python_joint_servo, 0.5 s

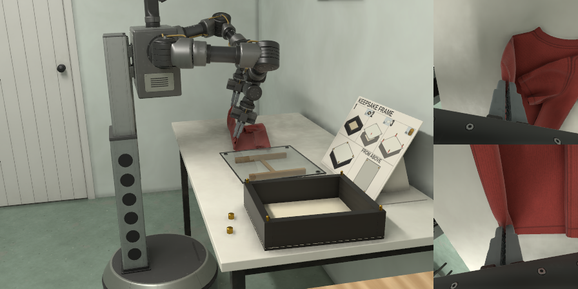R joints 88 16 -115 107 -62 11 -77, 376 -103 64, -34 8 -94, 91 -22 -35, 3. L joints 103 21 -120 107 -68 18 70, 439 189 138, -25 6 -97, 94 -22 -26, 4. Torso joints 770. Base. Camera -115 -2042 639, 19 94 -29, 98 -21 -4
right.servo_j([1.542, 0.278, -2.000, 1.869, -1.083, 0.199, -1.338])
right.gripper.move(0.003)
left.servo_j([1.792, 0.363, -2.090, 1.871, -1.185, 0.322, 1.219])
left.gripper.move(0.004)
torso.move(0.770)
base.move(0.000, 0.000, 0.000)

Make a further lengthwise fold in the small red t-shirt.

right.servo_j([1.509, 0.269, -2.022, 1.677, -1.083, 0.399, -1.505])
right.gripper.move(0.002)
left.servo_j([1.723, 0.165, -2.210, 1.409, -1.219, 0.566, 0.940])
left.gripper.move(0.006)
